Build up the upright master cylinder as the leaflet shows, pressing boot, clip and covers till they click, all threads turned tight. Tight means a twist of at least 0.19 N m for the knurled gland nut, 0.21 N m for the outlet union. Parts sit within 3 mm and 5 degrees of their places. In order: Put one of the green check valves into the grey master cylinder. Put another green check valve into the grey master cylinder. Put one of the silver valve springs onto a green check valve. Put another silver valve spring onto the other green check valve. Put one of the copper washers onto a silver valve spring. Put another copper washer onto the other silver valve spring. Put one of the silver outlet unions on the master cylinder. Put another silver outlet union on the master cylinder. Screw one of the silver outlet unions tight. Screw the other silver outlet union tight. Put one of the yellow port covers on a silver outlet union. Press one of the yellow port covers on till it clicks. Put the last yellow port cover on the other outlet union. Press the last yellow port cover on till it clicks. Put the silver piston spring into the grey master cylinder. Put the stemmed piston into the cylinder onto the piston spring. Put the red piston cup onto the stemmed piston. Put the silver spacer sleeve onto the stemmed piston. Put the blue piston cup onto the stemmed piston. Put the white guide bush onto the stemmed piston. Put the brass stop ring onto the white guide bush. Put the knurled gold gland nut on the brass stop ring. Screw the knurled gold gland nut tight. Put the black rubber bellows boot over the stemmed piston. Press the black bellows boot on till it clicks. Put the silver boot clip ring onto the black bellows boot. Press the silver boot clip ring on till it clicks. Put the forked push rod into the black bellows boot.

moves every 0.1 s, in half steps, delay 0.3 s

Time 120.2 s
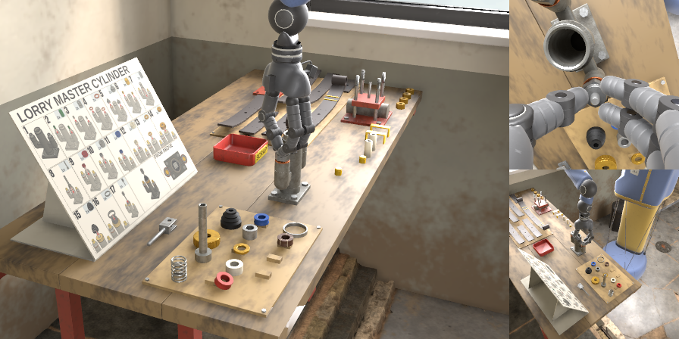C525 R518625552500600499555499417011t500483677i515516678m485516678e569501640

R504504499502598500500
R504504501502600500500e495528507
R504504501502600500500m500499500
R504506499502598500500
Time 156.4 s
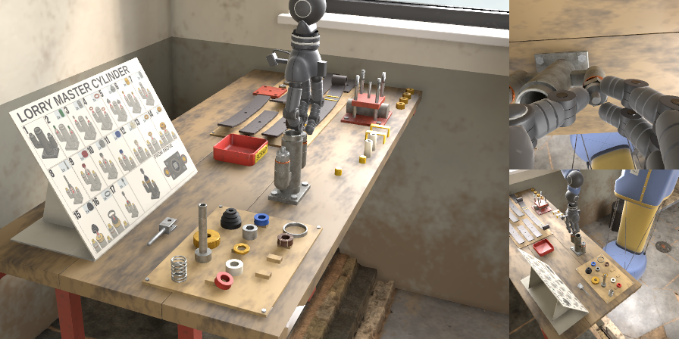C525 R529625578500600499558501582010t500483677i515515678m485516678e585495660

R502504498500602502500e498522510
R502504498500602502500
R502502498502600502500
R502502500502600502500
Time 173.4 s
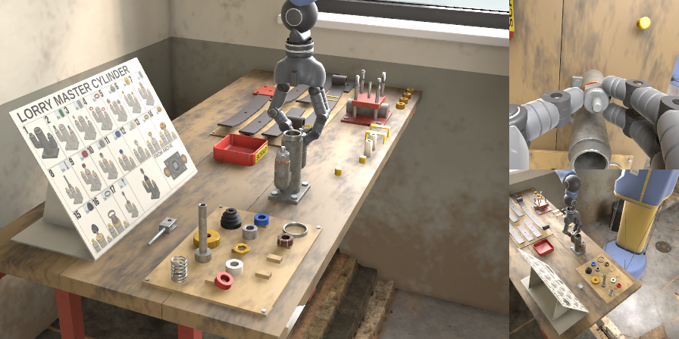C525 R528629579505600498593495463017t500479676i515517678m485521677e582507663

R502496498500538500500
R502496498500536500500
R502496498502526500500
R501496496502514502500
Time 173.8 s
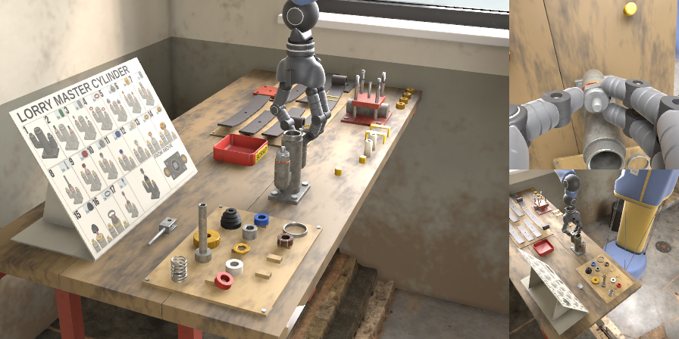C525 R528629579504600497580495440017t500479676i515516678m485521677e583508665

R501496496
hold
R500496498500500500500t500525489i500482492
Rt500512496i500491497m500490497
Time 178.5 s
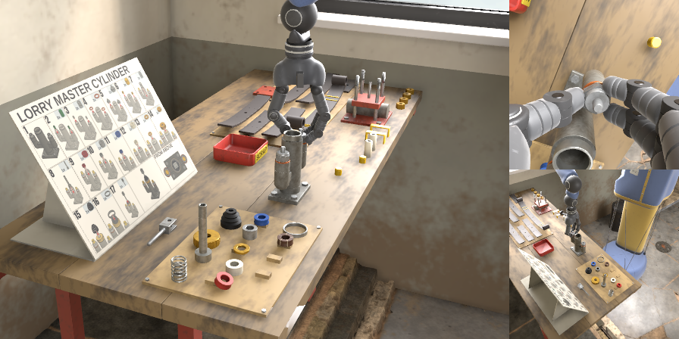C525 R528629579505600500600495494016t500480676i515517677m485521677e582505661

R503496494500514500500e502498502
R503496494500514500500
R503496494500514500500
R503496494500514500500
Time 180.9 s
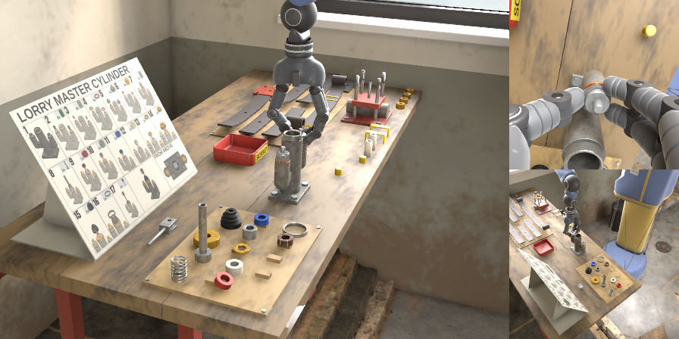C525 R528629579505600498598495479018t500479676i515518677m485523678e583506663

Ri500513501m500508500
Ri500509500m500504500
Ri500502500m500499500
Rm500498500
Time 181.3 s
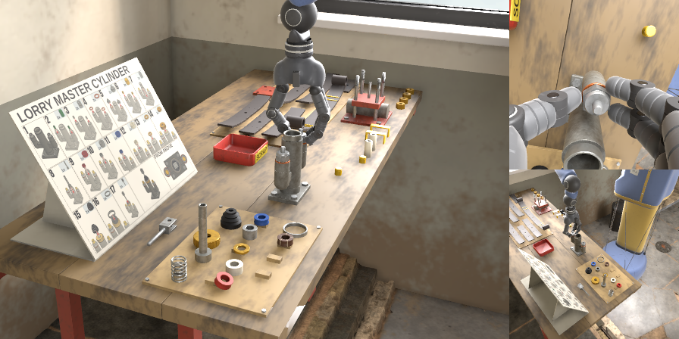C525 R528629579505600498598495479032t500473676i515525678m485529678e583506663

hold
hold
R510466500502504500500t500504500i500496500m500495500
R521440505502508502500
R552442517501508504500t500504500i500496500m500495500
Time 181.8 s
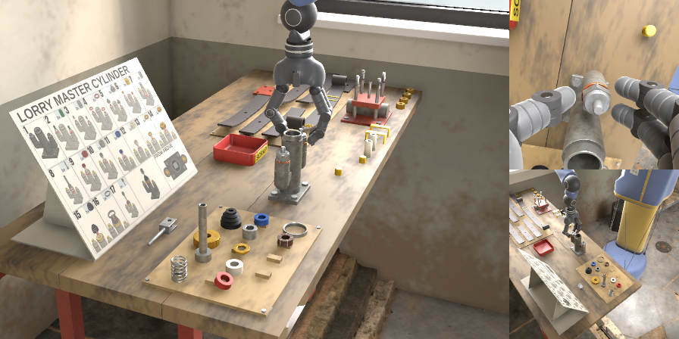C525 R528629579505600498598495478038t500469676i515530678m485530678e583506663

R583466528502510502500t500504500i500496500m500495500e553488551
R592496533502510502500t500504500i500496500e552504555
R586526530502510502500t500502500i500499500m500498500e544524554
R562560520502510500500t500510497i500492498m500492498e519542535
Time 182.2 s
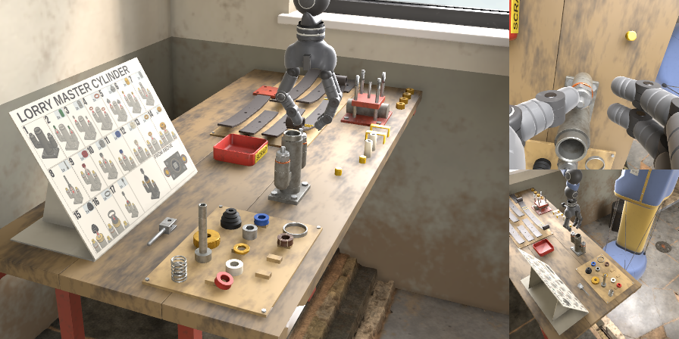C525 R536620582503600499596497473029t500474676i515526678m485525678e588502667

R535584510502510500500t500502500i500498500m500498500e497552518
R516588503502508500500t500509497i500492498m500492498e485552506
R507576497500508502500t500496502i500502501m500503501e486546502
R504558499t500495502
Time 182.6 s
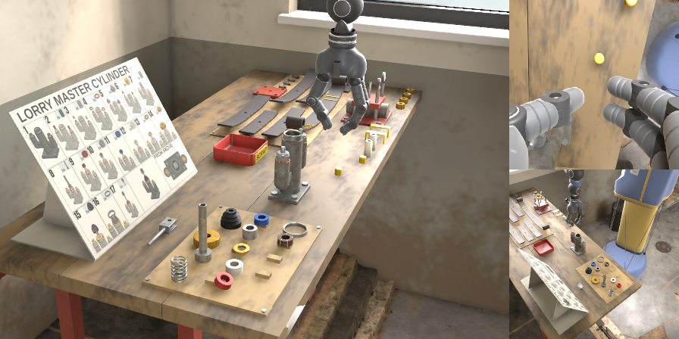C525 R551628588501600500594499466016t500481675i515521677m485519677e596505677

R504544499500502502500
R504522499
hold
hold
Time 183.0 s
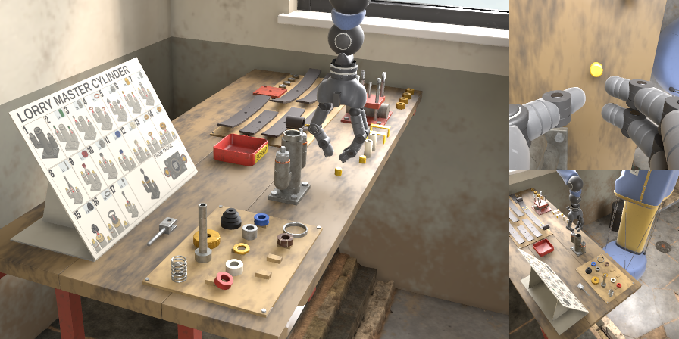C525 R552645588500600500592500461020t500478676i515521678m485520678e592516677

hold
hold
R505512509
R507524519
R507530519
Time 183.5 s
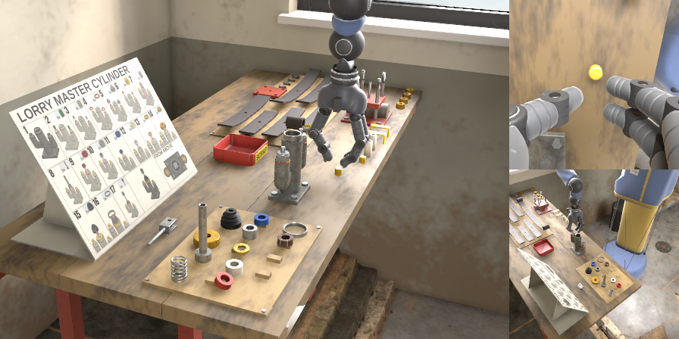C525 R552646588500600500592500461022t500477677i515521678m485521678e592517677

R506528515
R503526507
R502520500
R502510498
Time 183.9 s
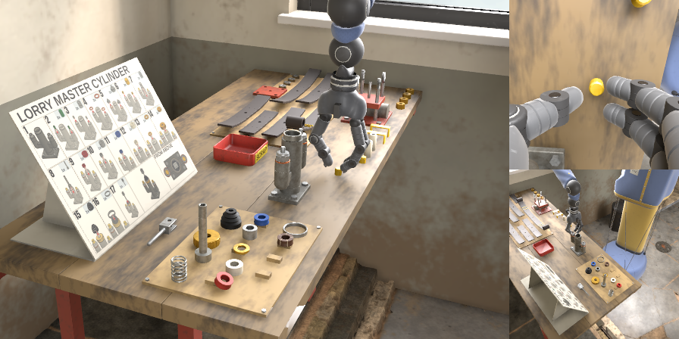C525 R553652592500600500592500461022t500477677i515521678m485521678e594520679

hold
Rm500501500
hold
Rt500504500i500497500m500497500
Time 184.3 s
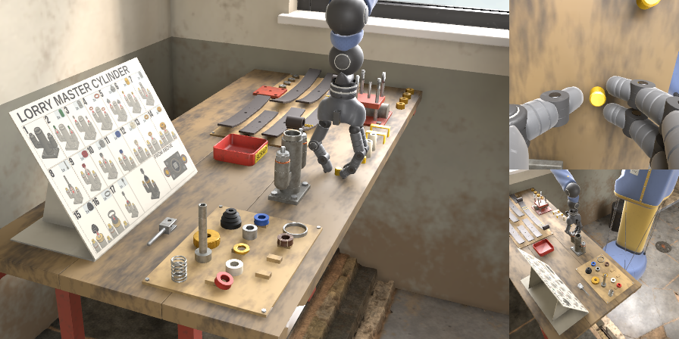C525 R553655592500600500592500461021t500477677i515521678m485521678e594523680

R502498498t500505500i500496500m500496500
R502496500i500496500
Rt500505500i500496500m500496500
R500496498t500505500i500496500m500496500
Rt500505500i500496500m500496500
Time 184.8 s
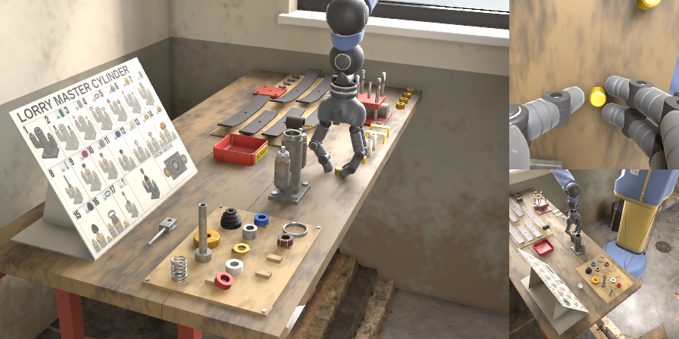C525 R553655592500600500592500461017t500479677i515519678m485519678e594523680

Rt500505500i500496500m500496500
Rt500499500i500496500m500501500
Rt500499500i500495500m500501500
Rt500504498i500499499m500497499
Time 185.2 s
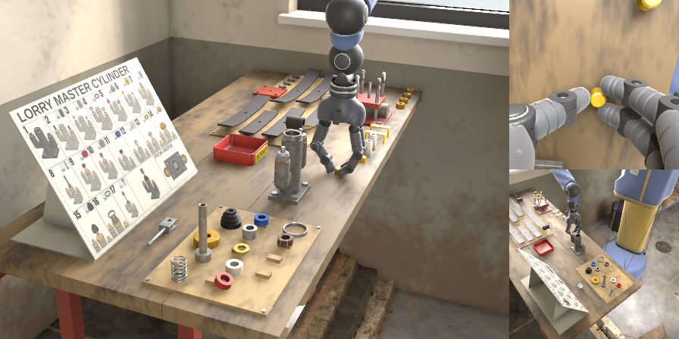C525 R553655593500600500592500461007t500485677i515515678m485515678e594523680

Rt500506498m500496499
Rm500497499
Ri500499499
R502494498t500503499i500498499
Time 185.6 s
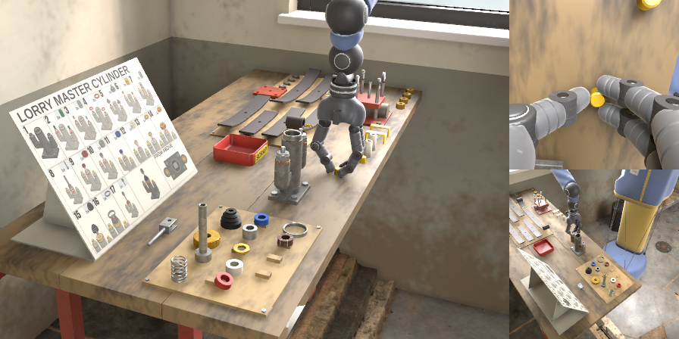C525 R553655593500600500592500461006t500485677i515512678m485515678e594523680

R502474498e506484501
R502452498e512470502
R501430496500502498500
R501414496
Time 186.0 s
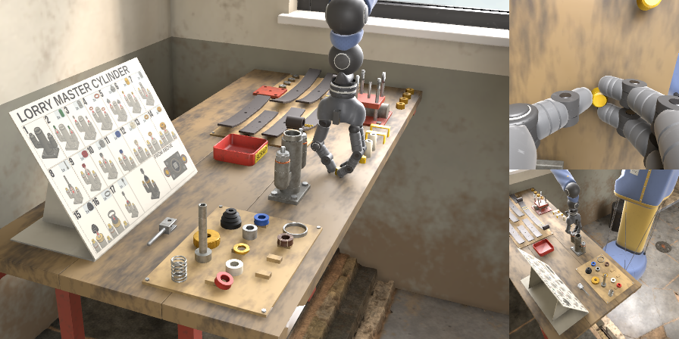C525 R553655593500600500592500461004t500487676i515514678m485515678e594523680

R501402496m500497499
R499400494500500498500i500497499e522450504
R485404481m500496499e506450489
R470414463e486452471
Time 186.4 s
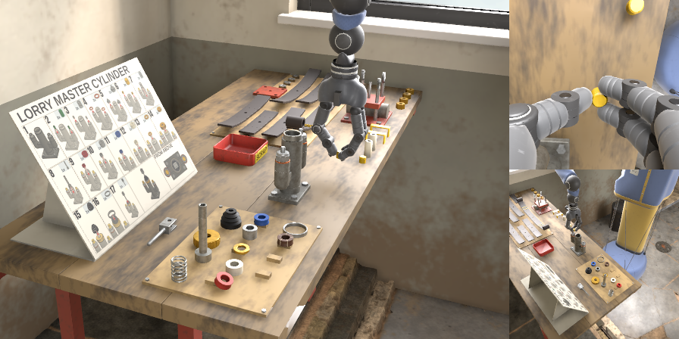C525 R553642593500600500592500461005t500487676i515513678m485515678e597515681

R452436444500502498500e463462452
R442458432501502496500e450452431
R435472427e445446416
R435476425e446462420
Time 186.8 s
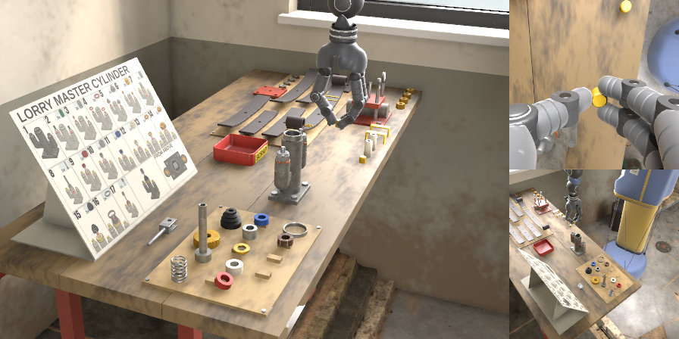C525 R549622589501600500592499461004t500487676i515513677m485514678e598503678

R435476423498500500500e449482429
R437480425e451492429
R437480427
R438486429
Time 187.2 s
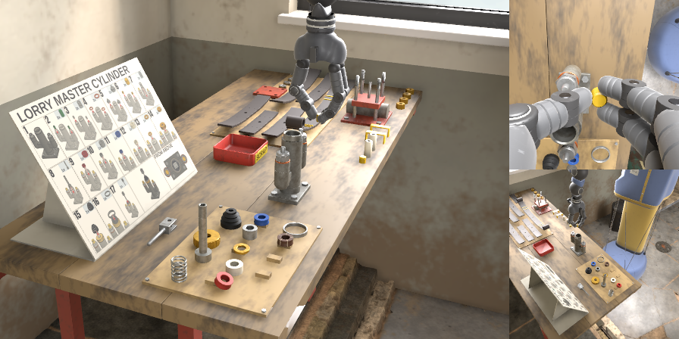C525 R536615574503600500592497460004t500487676i515513677m485514678e587493661

R449504439500502500500
R463524453
R480536474
R495536491
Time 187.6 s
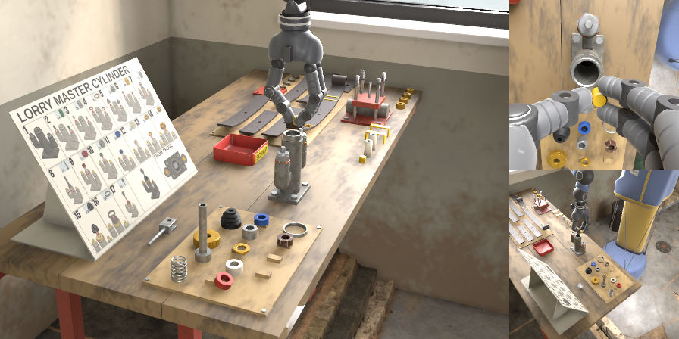C525 R522611559504600499592496460004t500487676i515513677m485514678e576491645

R502522498
Re498502500
hold
hold
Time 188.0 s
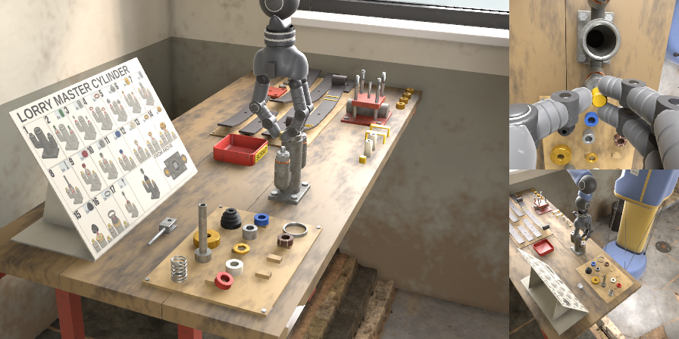C525 R516618553505600500591495459004t500487676i515513677m485514678e570496638

hold
hold
hold
hold
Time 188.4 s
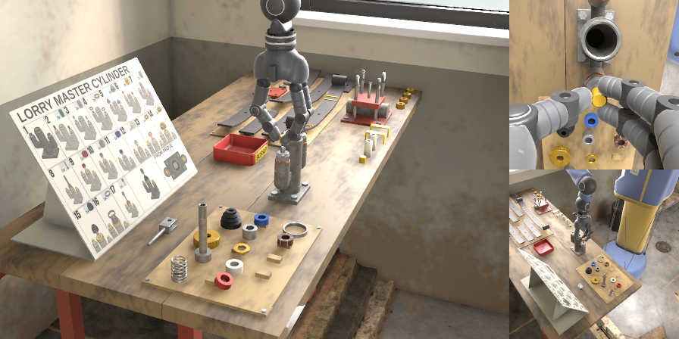C525 R517619553504600499591496459004t500487676i515513677m485514678e570496638

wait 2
R503500496
R501504496
R501504496
R503504496
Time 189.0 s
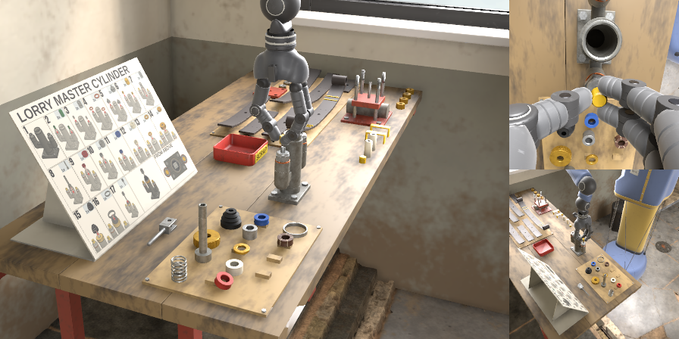C525 R516619553504600499591496459004t500487676i515513677m485514678e570496638

R503502496
R502502498
R502502498
R502504498
